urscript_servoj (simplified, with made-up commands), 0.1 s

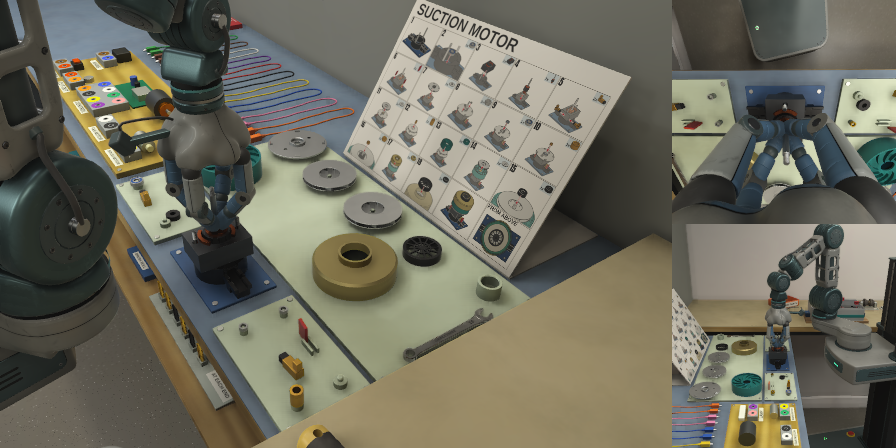R joints 60 -79 -6 138 1 49 -15, 375 -69 894, 0 -1 -100, 84 54 -1, 1, tips 0 -8 156, 11 0 156, 0 12 156, -9 0 157. Torso joints 542. Base. Camera 22 -642 1349, 58 57 -58, 71 -71 1
servoj([1.0507, -1.3772, -0.1062, 2.4029, 0.0128, 0.8513, -0.2577])
rq_move(253)
set_thumb([0.000, -0.008, 0.156])
set_index([0.011, 0.000, 0.156])
set_middle([0.000, 0.012, 0.156])
set_ring([-0.009, 0.000, 0.157])
set_torso([0.542])
set_base([0.000, 0.000, 0.0000])

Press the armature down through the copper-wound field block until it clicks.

servoj([1.0502, -1.3762, -0.0994, 2.4089, 0.0120, 0.8377, -0.2584])
rq_move(255)
set_thumb([0.000, 0.011, 0.143])
set_index([-0.022, 0.003, 0.130])
set_middle([-0.001, -0.023, 0.129])
set_ring([0.024, 0.003, 0.131])
set_base([0.000, 0.000, 0.0003])
